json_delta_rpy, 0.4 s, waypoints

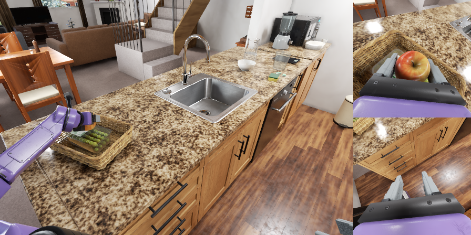R 455 -38 1115, 29 65 -70, 91 -41 0, 51. L 340 810 1037, 53 63 -57, 77 -64 1, 74. Camera 113 62 1511, 60 57 -56, 69 -72 0

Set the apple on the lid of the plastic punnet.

{"right": {"position": {"x": 0.5, "y": -0.5, "z": -0.2}}, "left": {"position": {"x": -11.7, "y": 5.5, "z": -16.7}, "rotation": {"roll": 0.0, "pitch": 0.0, "yaw": 0.7}, "grip": 0.70}}
